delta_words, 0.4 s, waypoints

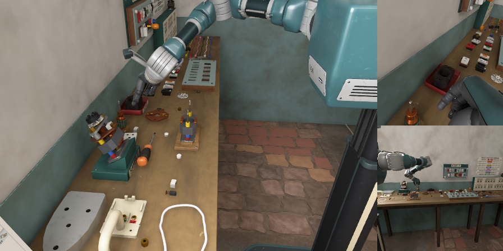R -190 433 915, -47 88 -4, -8 0 100, 21, tips 15 22 124, 15 72 125, 6 44 74, -10 40 66, -21 39 60. Base. Camera 1375, 0 51 86, 100 0 0

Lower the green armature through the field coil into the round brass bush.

R left 31 down 12 away 13 cw 2 tipleft 2 open 1t500500500i500500500m500500500r500500500l500500499
